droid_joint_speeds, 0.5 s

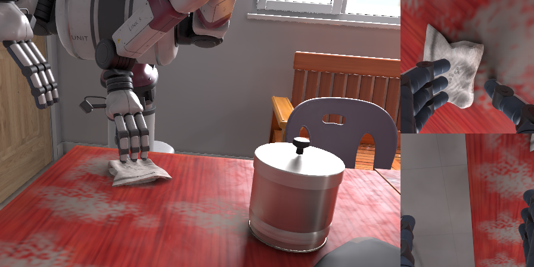R joints 152 16 54 88 -51 -71 -36, 633 -74 933, 0 0 -100, 0 100 0, 126, tips 0 -75 145, 23 74 147, 0 74 147, -23 74 147. L joints 138 10 55 136 -107 -76 158, 465 99 771, 37 23 -90, -76 -48 -44, 44, tips 0 30 145, 23 -29 147, 0 -31 147, -23 -31 147. Torso joints 82. Camera 1209 281 1076, -95 -3 -31, -6 100 7

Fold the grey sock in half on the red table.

[-0.01, 0.00, 0.00, 0.00, 0.00, 0.00, 0.00, 0.00, 0.000, 0.000, 0.000, 0.000, 0.000, 0.000, 0.000, 0.000, 0.000, 0.000, 0.000, 0.000, 0.03, 0.05, 0.14, 0.04, 0.15, 0.00, -0.05, 0.57, 0.000, 0.004, 0.000, 0.000, -0.002, 0.000, 0.000, 0.000, 0.000, 0.000, 0.000, 0.000, 0.002]
